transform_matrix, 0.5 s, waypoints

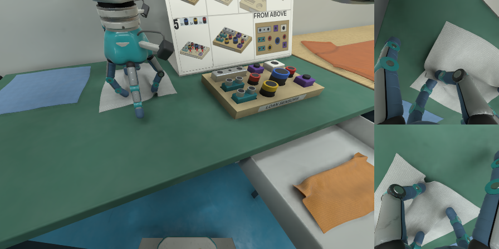R 450 111 795, 3 2 -100, -25 97 1, 50, tips 0 -32 123, 96 0 108, 0 32 123, -94 0 110. L 582 164 811, -3 -1 -100, 17 -99 0, 0, tips 0 5 121, 75 0 122, 0 -7 120, -75 0 122. Base. Head 0 46. Camera 158 0 981, 70 0 -72, 0 -100 0
right matrix: -0.967 -0.251 0.033 0.450 -0.251 0.968 0.020 0.111 -0.037 0.012 -0.999 0.795; gripper: 0.050; thumb: 0.000 -0.032 0.123; index: 0.096 0.000 0.108; middle: 0.000 0.032 0.123; ring: -0.094 0.000 0.110
left matrix: 0.985 0.172 -0.031 0.582 0.172 -0.985 -0.005 0.164 -0.031 0.000 -1.000 0.811; gripper: 0.000; thumb: 0.000 0.005 0.121; index: 0.075 0.000 0.122; middle: 0.000 -0.007 0.120; ring: -0.075 0.000 0.122
base: 0.000 0.000 0.000
head: 0.000 0.801

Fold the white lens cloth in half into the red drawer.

right matrix: -0.967 -0.251 0.033 0.450 -0.251 0.968 0.020 0.109 -0.037 0.011 -0.999 0.795; gripper: 0.051; index: 0.096 0.000 0.109; ring: -0.096 0.000 0.108
left thumb: 0.000 -0.013 0.107; middle: 0.000 0.020 0.098; ring: -0.076 0.000 0.122
head: -0.002 0.801
